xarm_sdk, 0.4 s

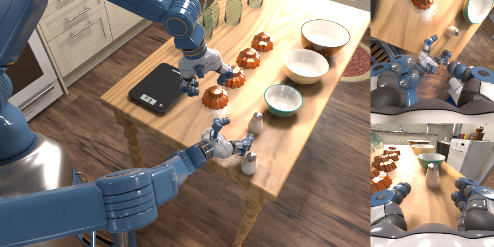R 676 100 820, 88 46 -11, 46 -89 0, 74, tips 0 -49 116, 15 47 117, -15 47 118. L 590 144 996, 31 -2 -95, 94 -18 30, 49, tips 0 36 108, 15 -36 110, -15 -36 110. Camera 426 -432 1564, 11 62 -78, 98 -18 -1
right.set_servo_cartesian([675.6, 99.9, 820.5, -178.5, -83.9, 26.2])
right.set_gripper_position(545)
right.move_thumb(0.0, -48.8, 115.9)
right.move_index(15.2, 47.2, 117.2)
right.move_middle(-15.1, 47.4, 117.5)
left.set_servo_cartesian([589.8, 144.3, 996.3, 162.3, -2.2, 80.0])
left.set_gripper_position(367)
left.move_thumb(0.0, 36.5, 108.3)
left.move_index(15.4, -35.7, 110.1)
left.move_middle(-15.4, -35.5, 109.9)

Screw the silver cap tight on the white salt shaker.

right.set_servo_cartesian([663.2, 92.7, 828.4, -178.4, -83.9, 26.1])
right.set_gripper_position(549)
right.move_thumb(0.0, -48.4, 115.9)
right.move_index(15.1, 47.7, 117.2)
right.move_middle(-15.0, 47.8, 117.1)
left.set_gripper_position(368)
left.move_thumb(0.0, 36.7, 108.1)
left.move_index(15.4, -36.0, 110.1)
left.move_middle(-15.3, -35.4, 109.9)
